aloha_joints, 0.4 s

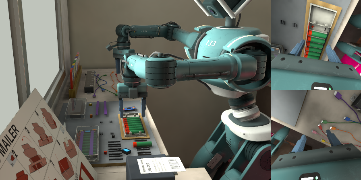R joints 117 77 -111 106 -83 93 -14, 403 -402 132, 0 0 -100, 67 -74 -1, 70. L joints 91 18 -95 102 90 -85 -6, 402 12 58, 0 0 -100, -100 0 0, 73. Torso joints 361. Base. Camera 517 1170 485, -10 -96 -27, -99 11 0
[1.589, 0.319, -1.656, 1.785, 1.568, -1.492, -0.107, 0.66, 2.047, 1.346, -1.944, 1.857, -1.441, 1.632, -0.241, 0.63, 0.361, 0.000, 0.000, 0.000]

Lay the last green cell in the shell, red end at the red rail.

[1.600, 0.573, -1.656, 1.957, 1.566, -1.500, -0.190, 0.66, 2.042, 1.347, -1.947, 1.859, -1.445, 1.625, -0.241, 0.63, 0.364, 0.000, 0.000, 0.000]
